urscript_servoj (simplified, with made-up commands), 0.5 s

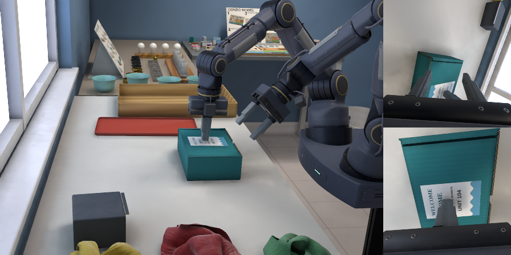R joints -30 50 -5 74 -16 64 -55, 529 8 92, 3 0 -100, -100 0 -3, 0. L joints -33 16 4 131 -85 47 22, 427 107 151, 69 14 -71, 69 16 71, 60. Torso joints 424. Base. Camera 792 1366 596, -15 -93 -33, -99 15 4
right: servoj([-0.5235, 0.8774, -0.0839, 1.2887, -0.2868, 1.1227, -0.9681])
right: rq_move(255)
left: servoj([-0.5787, 0.2784, 0.0700, 2.2810, -1.4911, 0.8216, 0.3847])
left: rq_move(116)
set_torso([0.424])
set_base([0.000, 0.000, 0.0000])

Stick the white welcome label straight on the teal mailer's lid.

right: servoj([-0.5219, 0.8826, -0.0834, 1.3002, -0.2876, 1.1085, -0.9647])
right: rq_move(246)
left: servoj([-0.5606, 0.2371, 0.0495, 2.2922, -1.4653, 0.8599, 0.3819])
left: rq_move(115)
